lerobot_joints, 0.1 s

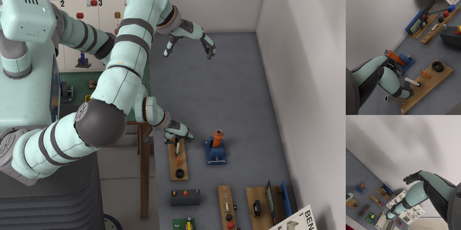R joints 138 53 -85 95 -108 105 -140, 404 -13 639, 0 0 -100, 100 0 0, 81, tips 13 -10 103, 18 89 104, 3 90 105. L joints 32 33 -60 107 31 -93 99, 424 110 82, 6 0 -100, -100 2 -6, 18, tips 14 -18 90, 14 -60 91, 5 -37 62. Torso joints 366. Base. Camera 260 -884 1561, 8 60 -80, 100 -8 4
{"right_j1.pos": 138.4, "right_j2.pos": 52.6, "right_j3.pos": -85.2, "right_j4.pos": 95.2, "right_j5.pos": -108.2, "right_j6.pos": 104.9, "right_j7.pos": -140.5, "right_grip.pos": 100, "right_thumb_x.pos": 12.6, "right_thumb_y.pos": -10.3, "right_thumb_z.pos": 103.3, "right_index_x.pos": 17.8, "right_index_y.pos": 89.0, "right_index_z.pos": 104.3, "right_middle_x.pos": 3.4, "right_middle_y.pos": 89.6, "right_middle_z.pos": 105.3, "left_j1.pos": 31.9, "left_j2.pos": 32.6, "left_j3.pos": -60.3, "left_j4.pos": 107.3, "left_j5.pos": 31.3, "left_j6.pos": -92.7, "left_j7.pos": 98.6, "left_grip.pos": 22, "left_thumb_x.pos": 13.7, "left_thumb_y.pos": -18.0, "left_thumb_z.pos": 90.1, "left_index_x.pos": 13.8, "left_index_y.pos": -60.5, "left_index_z.pos": 91.3, "left_middle_x.pos": 5.3, "left_middle_y.pos": -36.6, "left_middle_z.pos": 62.0, "t1.pos": 365.9, "forward.pos": 0.0, "left.pos": 0.0, "turn_left.pos": 0.0}

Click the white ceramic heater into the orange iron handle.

{"right_j1.pos": 138.4, "right_j2.pos": 52.6, "right_j3.pos": -85.2, "right_j4.pos": 95.2, "right_j5.pos": -108.2, "right_j6.pos": 104.9, "right_j7.pos": -140.5, "right_grip.pos": 100, "right_thumb_x.pos": 12.6, "right_thumb_y.pos": -10.3, "right_thumb_z.pos": 103.3, "right_index_x.pos": 17.8, "right_index_y.pos": 89.0, "right_index_z.pos": 104.3, "right_middle_x.pos": 3.4, "right_middle_y.pos": 89.6, "right_middle_z.pos": 105.3, "left_j1.pos": 31.1, "left_j2.pos": 32.3, "left_j3.pos": -61.4, "left_j4.pos": 104.6, "left_j5.pos": 28.5, "left_j6.pos": -89.1, "left_j7.pos": 98.1, "left_grip.pos": 15, "left_thumb_x.pos": 14.2, "left_thumb_y.pos": -21.4, "left_thumb_z.pos": 90.1, "left_index_x.pos": 14.8, "left_index_y.pos": -55.5, "left_index_z.pos": 91.3, "left_middle_x.pos": 5.2, "left_middle_y.pos": -36.0, "left_middle_z.pos": 62.1, "t1.pos": 365.9, "forward.pos": 0.0, "left.pos": -0.1, "turn_left.pos": 0.0}
